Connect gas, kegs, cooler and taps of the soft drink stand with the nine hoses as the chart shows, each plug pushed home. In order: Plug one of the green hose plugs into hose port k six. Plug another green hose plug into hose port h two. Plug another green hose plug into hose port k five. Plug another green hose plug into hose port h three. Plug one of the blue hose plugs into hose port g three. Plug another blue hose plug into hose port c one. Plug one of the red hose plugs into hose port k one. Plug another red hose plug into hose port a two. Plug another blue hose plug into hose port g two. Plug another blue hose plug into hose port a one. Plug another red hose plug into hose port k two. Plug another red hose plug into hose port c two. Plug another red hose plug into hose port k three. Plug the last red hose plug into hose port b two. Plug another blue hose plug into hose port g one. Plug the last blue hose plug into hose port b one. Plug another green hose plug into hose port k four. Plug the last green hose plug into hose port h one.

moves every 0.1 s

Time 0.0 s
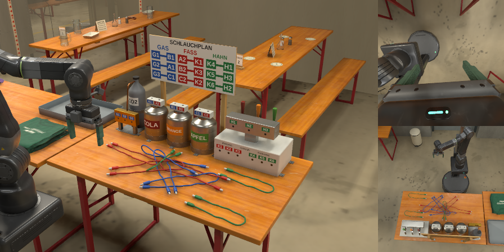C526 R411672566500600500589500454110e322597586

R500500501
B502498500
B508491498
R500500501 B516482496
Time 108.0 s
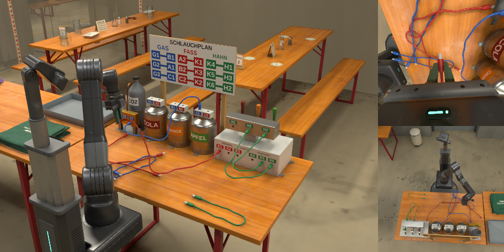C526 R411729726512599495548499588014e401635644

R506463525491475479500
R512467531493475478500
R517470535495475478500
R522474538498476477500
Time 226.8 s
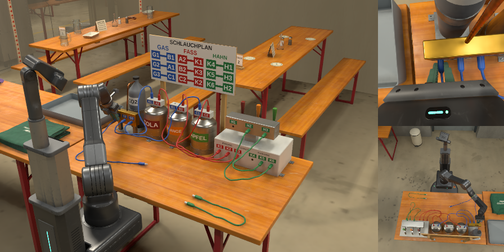C526 R394759800523590536585499447014e386679691

R502499501
R501498499501500500500
R500498497
R500498497500500500500
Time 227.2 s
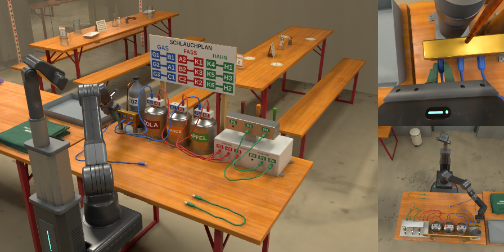C526 R394759800522590537585500447014e386677690

hold
hold
R500498497500500500515
hold
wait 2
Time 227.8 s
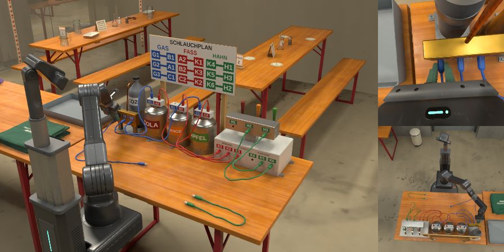C526 R394759799522590537585500448016e386677690

hold
R501499498
hold
hold
hold
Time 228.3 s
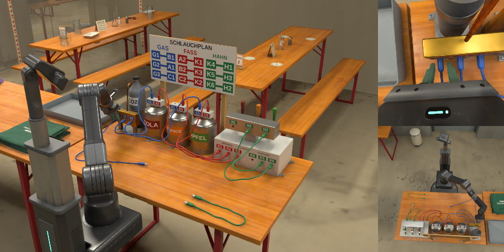C526 R393759799522590537585500448029e386677690

R497487494500500500505
R494474489
R490461481
R488456474500501500500
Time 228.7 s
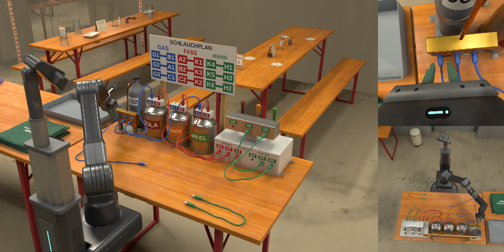C526 R392752796522590537585500448029e386670685

R487455463500503500500
R489461452499506501500
R496470444498510502500
R505477440498515502500
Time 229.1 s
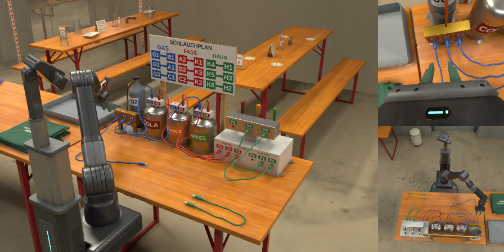C526 R387734776524591534580501441034e385653669

R513483438498518502500
R519488439498519501500
R526492440498520501500
R530496442498521501500
